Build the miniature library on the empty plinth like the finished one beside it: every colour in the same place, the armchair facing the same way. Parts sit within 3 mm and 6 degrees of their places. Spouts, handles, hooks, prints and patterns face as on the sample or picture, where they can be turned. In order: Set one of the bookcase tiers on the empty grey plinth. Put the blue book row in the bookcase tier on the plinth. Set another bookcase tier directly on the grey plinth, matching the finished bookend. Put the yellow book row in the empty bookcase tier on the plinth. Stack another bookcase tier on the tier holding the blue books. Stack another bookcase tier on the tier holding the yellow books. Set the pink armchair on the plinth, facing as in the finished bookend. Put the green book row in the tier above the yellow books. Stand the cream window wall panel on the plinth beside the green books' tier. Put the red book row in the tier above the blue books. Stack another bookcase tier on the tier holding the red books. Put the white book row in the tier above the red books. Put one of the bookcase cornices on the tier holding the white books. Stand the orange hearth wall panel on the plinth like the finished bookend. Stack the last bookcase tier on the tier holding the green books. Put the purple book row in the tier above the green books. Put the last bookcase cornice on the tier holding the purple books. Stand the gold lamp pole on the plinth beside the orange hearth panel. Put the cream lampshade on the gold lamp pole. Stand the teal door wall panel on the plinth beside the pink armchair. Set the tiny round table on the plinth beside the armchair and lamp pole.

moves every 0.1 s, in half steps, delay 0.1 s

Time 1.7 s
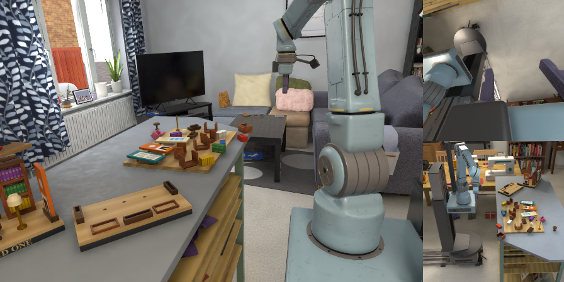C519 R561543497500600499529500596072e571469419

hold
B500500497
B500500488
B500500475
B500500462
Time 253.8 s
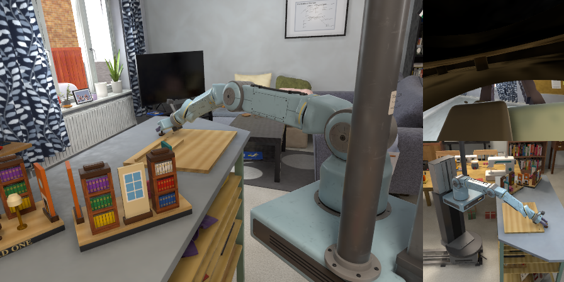C519 R439593576431549553439500421032e521544487

R495502496500500500500
hold
hold
R499500502500500500494
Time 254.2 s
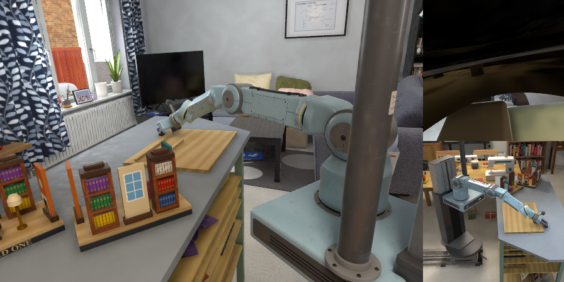C519 R439593576431550553439500421021e521544486

R500498500
R500496500
R502480501
R501464498501500498500
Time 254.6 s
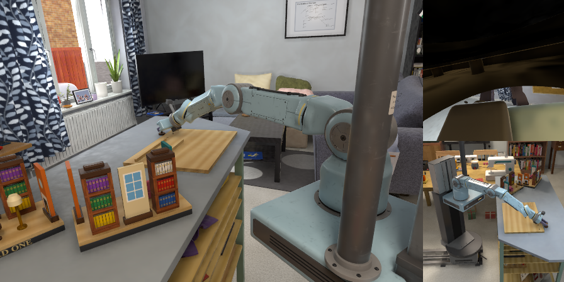C519 R439592576431550553439500421021e521544486

R504454489508496488500
R507458479514492477500
R514468469517490472500
R517480461518490470500
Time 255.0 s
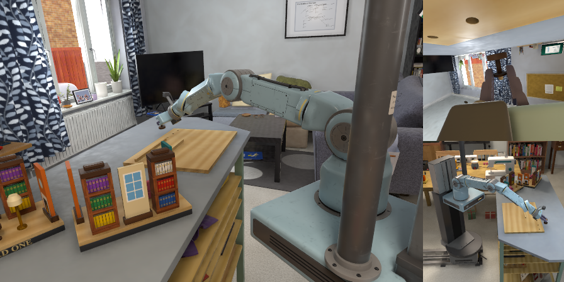C519 R440583573435553554443513419021e520533484

R518486455517488468500
R516490455517488468500
R518494455516488469500
R519498454514488469500
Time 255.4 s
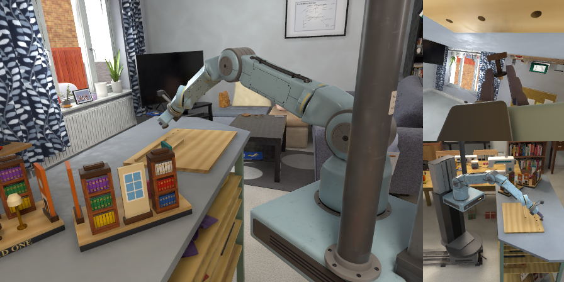C519 R444580563443560556456536417021e519517478

R520498452515486467500
R517498453515486467500
R517500453515486467500
R517500453513486466500
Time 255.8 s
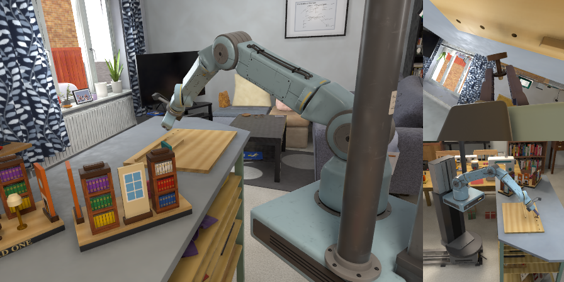C519 R448580552454567558479555419021e514504465

R520502452513486466500
R520502452512484468500
R519504454510484468500
R520502452508484467500
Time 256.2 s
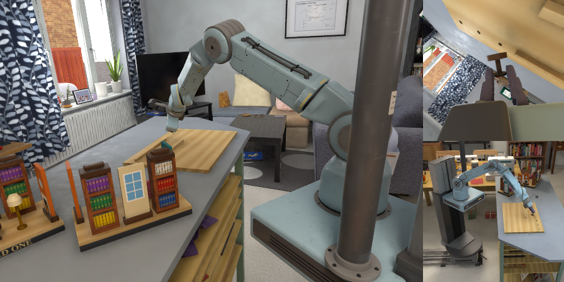C519 R452580543462571559501564423021e509500456

R518504451508484467500
R520504452509484465500
R520504452508484467500
R520504452508484467500e480492445
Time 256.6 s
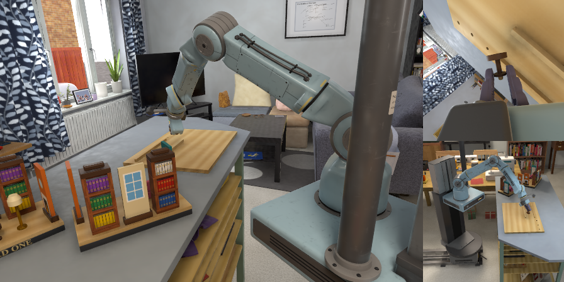C519 R457581531475576560529565430021e502496441

R522506452507484466500e481496448
R519506454507484466500
R520506452505482466500
R522506452505482466500
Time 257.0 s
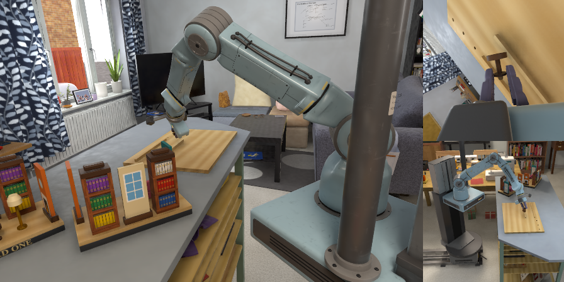C519 R462582520486578561554557439021e498495429

R523506455504484468500
R522508452502482467500
R522508452502482467500
R523508453501482465500
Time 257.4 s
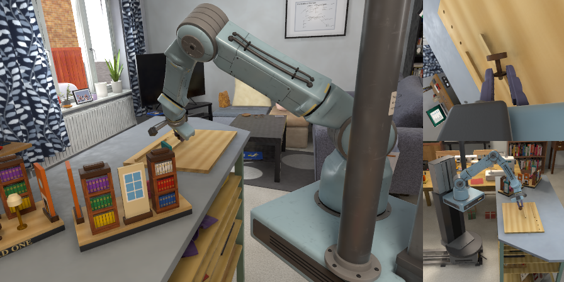C519 R466583511496579561572545447021e496495421

R522510452501482465500
R523510455500484466500
R523514455498484466500
R522516457498484466500
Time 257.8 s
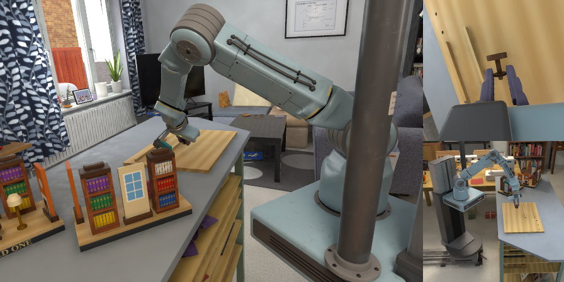C519 R472585500510578562589521460021e493497408

R520522462498484468500
R517528468496484472500
R510534480498490480500
R505536491499496489500
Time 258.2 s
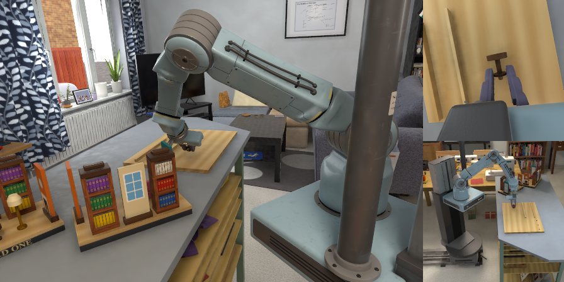C519 R475591493519576562595501469021e491501402

R501526498
R500512500
hold
hold
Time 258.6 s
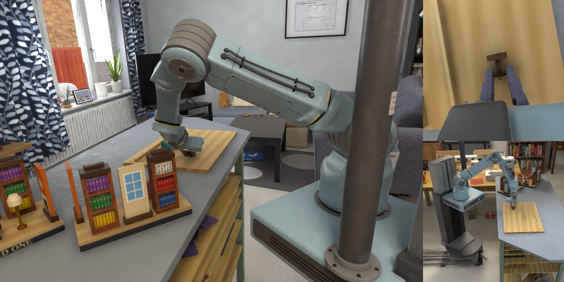C519 R475594493520576562595499470021e489504402

R500504500500500500510
R500504500500498500508
hold
hold
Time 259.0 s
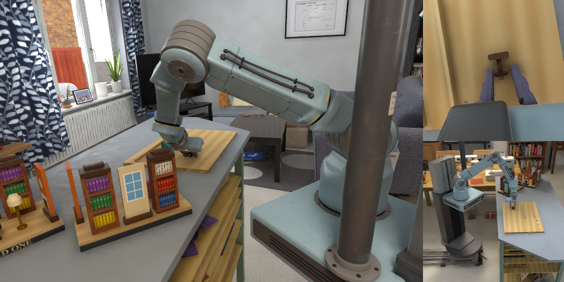C519 R475595493520576562596499471028e489504402

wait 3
R500500500
R498500499
R494496498
R491486489
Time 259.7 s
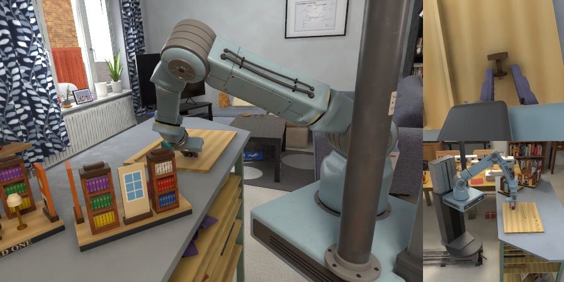C519 R475595493520576562596499470029e489504402

R492476481497500501500
R494474479486502504500
R498480487475502507500
R500484500470500509500
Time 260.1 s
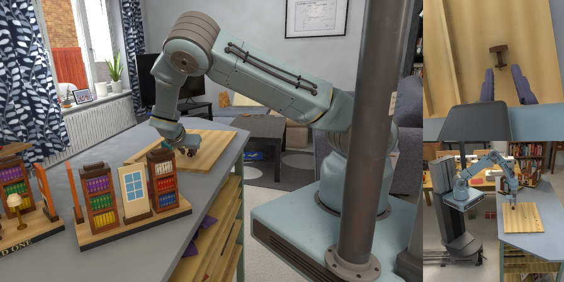C519 R473590489519580557595499470029e494496405

R500488506467500511514
R499490510465500512500
R501492511465500512500
R503492511465500512500
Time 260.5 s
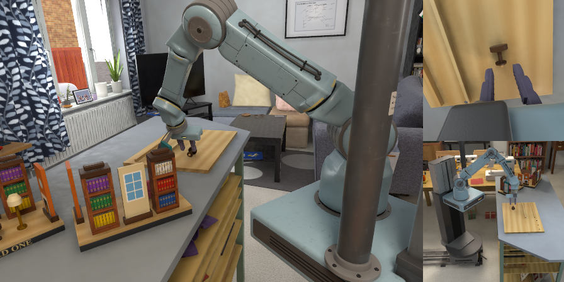C519 R473587490511593535595499470042e504486424

R503490511465500512500
R502490513465500512500
R502492513463500511500
R502492513463500511500
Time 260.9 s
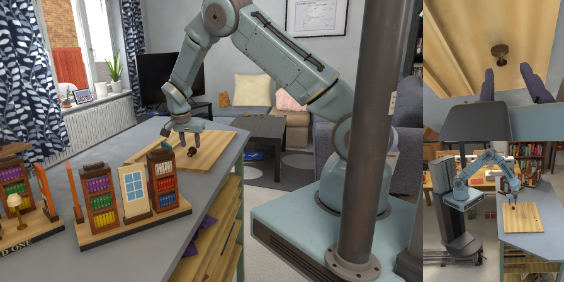C519 R474586492504599513595500470043e511483436

R502492513465500512500
R502492513465500512500
R503492516465500510500
R503492516465500510500
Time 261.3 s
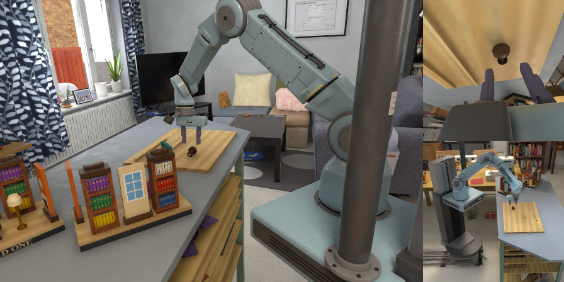C519 R474584495494598482595500470043e520486455

R502494513465500512500
R502496513465500512500
R504498514465500510500
R501502509465500510500
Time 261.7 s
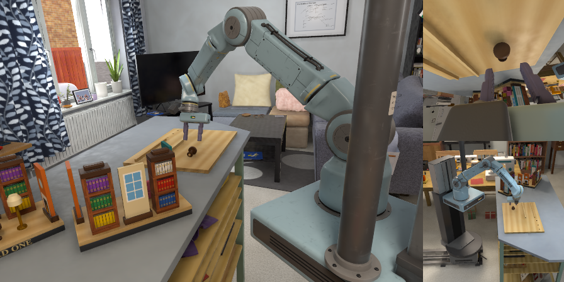C519 R475582498487590458595500470043e525494467

R502510507467500511500
R499516502477500507500
R499518497488500505500
hold
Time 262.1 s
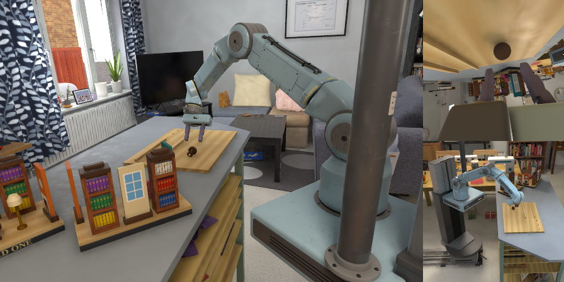C519 R475584500481578440595499470043e527502475

R501504498
hold
hold
hold
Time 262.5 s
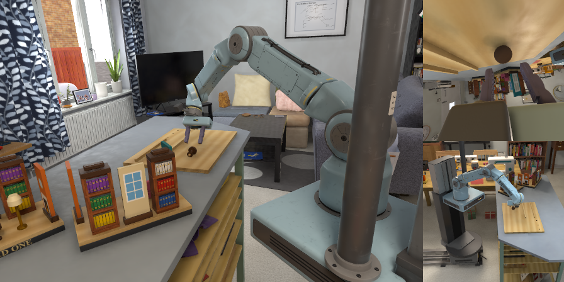C519 R475585499481578440595500470043e527502475

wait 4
R503510499498502499500
R504520495497502501500
R501530492
R499534491
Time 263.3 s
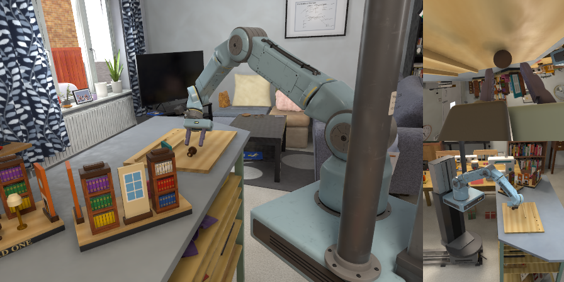C519 R475589498480577439595500469043e527503476

R498528493
R499518496500502500484
R501510496
R503504497
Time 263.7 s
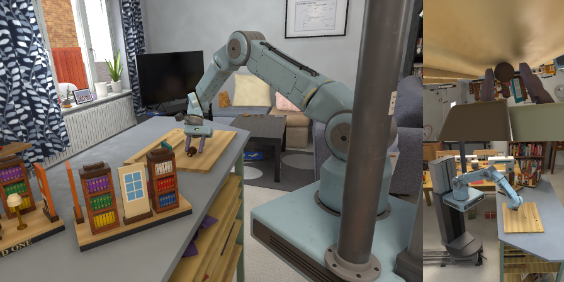C519 R475594497479577439595500468032e526505477

hold
hold
R502500501
R502500501500498500495
hold
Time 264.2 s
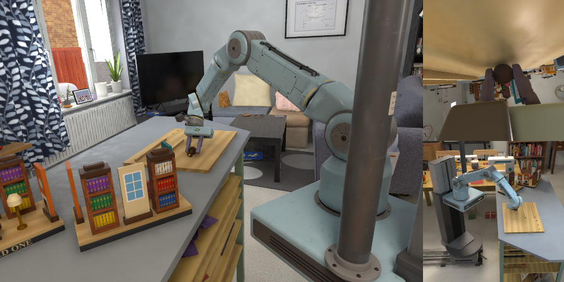C519 R476594497480577439595500468030e526505477

hold
R498480499
R499462497501496503500
R497458495505484510500
